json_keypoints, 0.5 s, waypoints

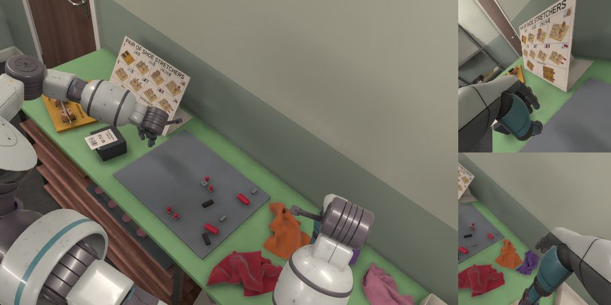R 466 -672 458, 0 0 -100, 100 0 0, 119, tips 21 -14 152, 30 130 154, 6 130 155. L 748 78 111, 1 2 -100, -51 -86 -3, 28, tips 21 -34 153, 33 -82 154, 9 -82 155. Base. Camera -152 -605 1303, 64 23 -74, 46 -88 13
{"right": {"points": [465.6, -671.5, 578.2, 396.0, -671.6, 458.2, 535.0, -671.6, 458.2], "thumb": [21.3, -13.6, 151.9], "index": [30.0, 129.6, 153.6], "middle": [5.7, 130.3, 154.5]}, "left": {"points": [746.5, 75.6, 231.0, 735.6, 57.8, 110.4, 759.9, 98.9, 111.6], "thumb": [21.2, -33.8, 152.9], "index": [33.3, -81.7, 154.4], "middle": [8.8, -82.3, 154.6]}, "base": [0.0, 0.0, 0.000]}

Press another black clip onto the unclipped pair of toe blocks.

{"right": {"points": [465.0, -672.2, 578.4, 395.7, -672.1, 458.3, 534.7, -672.1, 458.5]}, "left": {"points": [701.0, -123.2, 218.9, 689.4, -142.9, 98.7, 712.6, -101.2, 99.1], "thumb": [21.6, -33.7, 152.7], "index": [33.3, -81.8, 154.3], "middle": [8.8, -82.4, 154.6]}}
